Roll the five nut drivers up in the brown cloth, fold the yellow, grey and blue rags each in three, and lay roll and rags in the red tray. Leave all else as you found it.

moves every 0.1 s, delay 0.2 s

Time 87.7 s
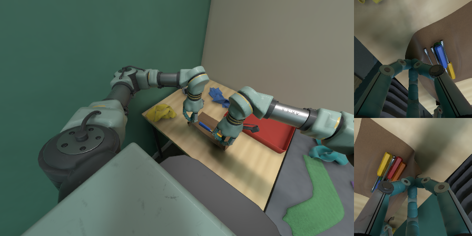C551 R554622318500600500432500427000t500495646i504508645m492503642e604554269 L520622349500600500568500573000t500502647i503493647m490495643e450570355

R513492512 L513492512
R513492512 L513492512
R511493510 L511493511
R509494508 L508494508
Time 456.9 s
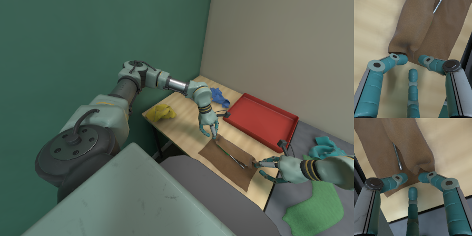C551 R592633289465588532590541485024t500480646i517510647m483510646e636561207 L547633331535588467512462408023t500520646i517490646m483490646e458564357

hold
hold
hold
hold
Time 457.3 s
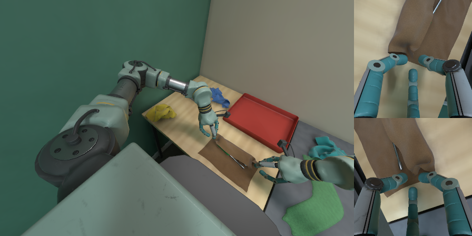C551 R592633289465588532590541485024t500480646i517510647m483510646e636561207 L547633331535588468512462408023t500520646i517490646m483490646e458564357

hold
hold
hold
hold
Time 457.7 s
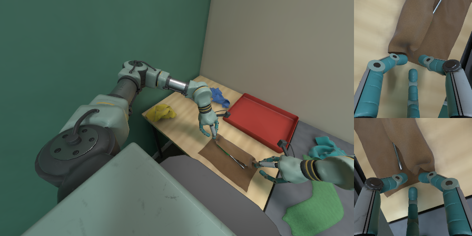C551 R592633289465588532590541485024t500480646i517510647m483510646e636561207 L547633331535588468512462408023t500520646i517490646m483490646e458564357

R498497496499501499500t500492500i507504500m493504500 L502497497502500502500t500509500i508495500m492495500
R497495492498502499500 L505495494503499504500t500517500i515491500m485491500
R496494489497503498500 L508493491505499506500t500524500i521488500m479488500
R496493487497503498500 L509492490505498507500t500526500i524486500m476486500
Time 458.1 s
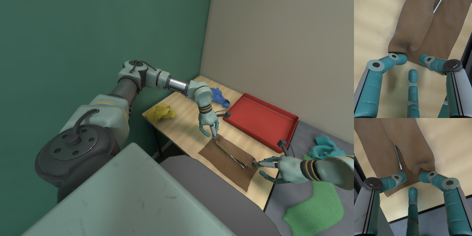C551 R592632289466589531590540484030t500477646i520512647m480511646e636561207 L547633330534589468512463408031t500524646i520488647m480488646e458564357

R496493486497503498500 L509492490506498507500t500527500i524486500m475486500
R495493486497503498500 L509492490506498507500t500525500i523487500m476486500
R494494487496503498500 L510493489506498506500t500517500
R494494488496502498500 L510493489506498506500
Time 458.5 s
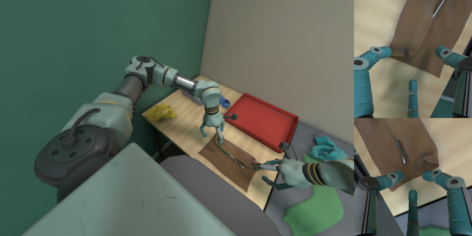C551 R591630285469590529590538479039t500472646i524514647m476514646e637559206 L550630327527593475517470406095t500556647i547473647m452473647e466560358

R495494488496502498500 L510494489505499506500
R495495488497503498500 L509495490505499506500
R494496488497503499500 L510497490505499505500
R494497489497503499500 L510498489505498505500
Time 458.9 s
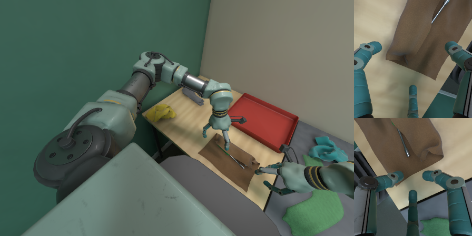C551 R589629280472593526590534475039t500472646i524514647m476514646e637557205 L554629324520596482521478405121t500569647i559466647m440465647e476556357

R494498491497502499500 L510500488504498505500
R494499491498502499500 L510500489504499504500
R493499492498502499500 L510501490504499504500
R493499491498503499500 L509501489504499504500
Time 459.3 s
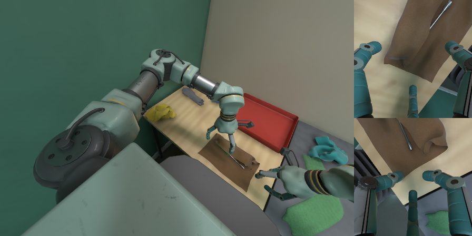C550 R587628276474594524590532470039t500472646i524514647m476514646e637556204 L557628321513598488525485404121t500569647i559466647m440465647e486553355

R493499491498503499500 L509501489503499504500
R494500492498503498500 L510501489503499504500
R493500492498502499500 L510500490503499504500
R493499492498502499500 L510501489504499504500
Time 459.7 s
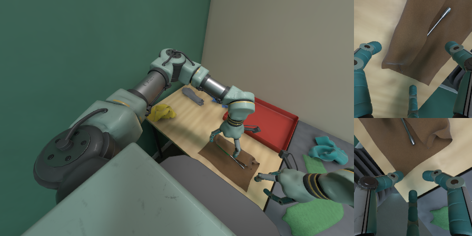C550 R585628273476595522589530466039t500472646i524514647m476514646e637556204 L561629317509599492526490404121t500569647i559466647m440465647e494552352

R494499491498502499500 L509501490504499503500
R494499491498503498500 L509501489504499503500
R494499492497503499500 L508500490503499503500
R494499493498502499500 L507500491503499503500
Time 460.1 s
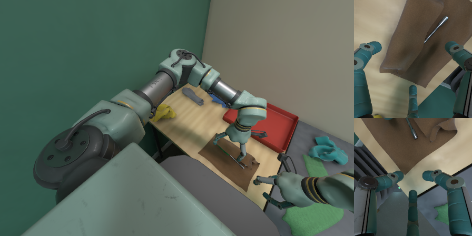C550 R584629270478595521589528463039t500472646i524514647m476514646e637556204 L565630313504600497528496404121t500569647i559466647m440465647e503551349

L504500495
hold
hold
L498499499500500500500
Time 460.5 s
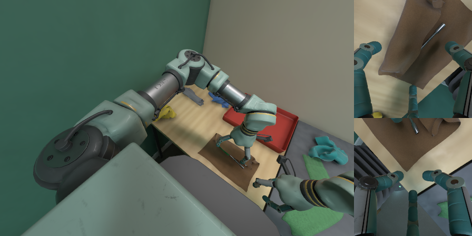C550 R582629268480596519588526461039t500472646i524514647m476514646e637556204 L568631311500600500529500404121t500569647i559466647m440465647e509550345

hold
hold
hold
hold
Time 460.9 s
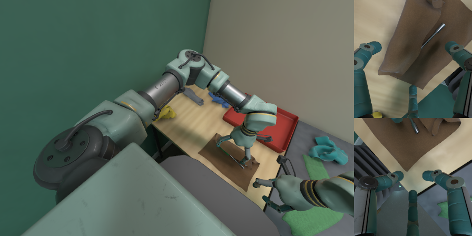C550 R582629268480596519588526461039t500472646i524514647m476514646e637556204 L568631311500600500529500404121t500569647i559466647m440465647e509550345

hold
hold
hold
hold
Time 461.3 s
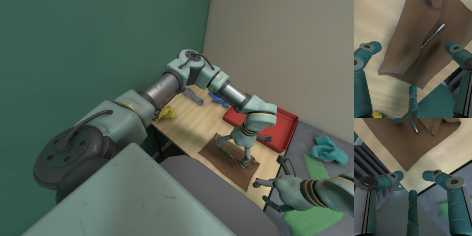C550 R582629268480596519588526461039t500472646i524514647m476514646e637556204 L568631311500600500529500404121t500569647i559466647m440465647e509550345

hold
hold
hold
hold
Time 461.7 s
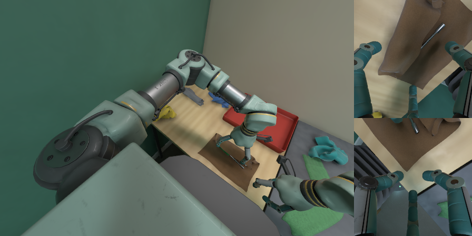C550 R582629268480596519588526461039t500472646i524514647m476514646e637556204 L568631311500600500529500404121t500569647i559466647m440465647e509550345

hold
hold
hold
hold
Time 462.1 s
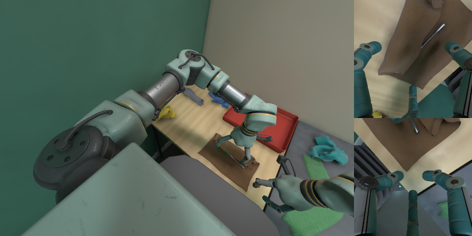C550 R582629268480596519588526461039t500472646i524514647m476514646e637556204 L568631311500600500529500404121t500569647i559466647m440465647e509550345

hold
hold
hold
hold
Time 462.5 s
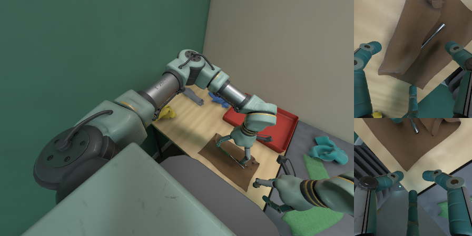C550 R582629268480596519588526461039t500472646i524514647m476514646e637556204 L567631311500600500529500404121t500569647i559466647m440465647e509550345

hold
hold
hold
hold
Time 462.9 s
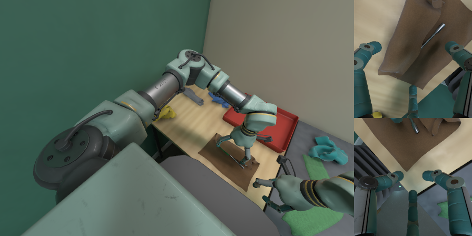C550 R582629268480596519588526461039t500472646i524514647m476514646e637556204 L568631311500600500529500404121t500569647i559466647m440465647e509550345

hold
hold
hold
hold
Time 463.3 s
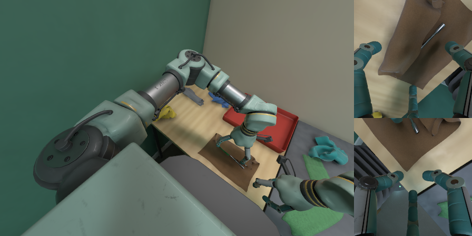C550 R582629268480596519588526461039t500472646i524514647m476514646e637556204 L568631311500600500529500404121t500569647i559466647m440465647e509550345

hold
L499504500
L499509501
L499516501
L500518501
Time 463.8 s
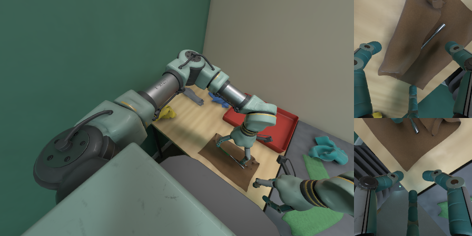C550 R582629268480596519588526461039t500472646i524514647m476514646e637556204 L568632311500600500529500404121t500569647i559466647m440465647e509550345

L500520501
L500520501
L499517500
L499514500
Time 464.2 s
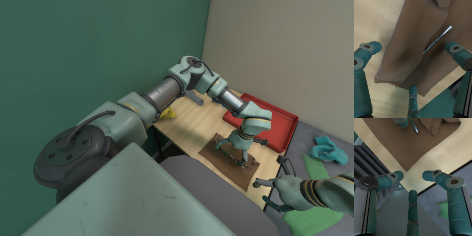C550 R582629268480596519588526461039t500472646i524514647m476514646e637556204 L568639311500600500529500404121t500569647i559466647m440465647e510555344

L498508500
hold
hold
hold
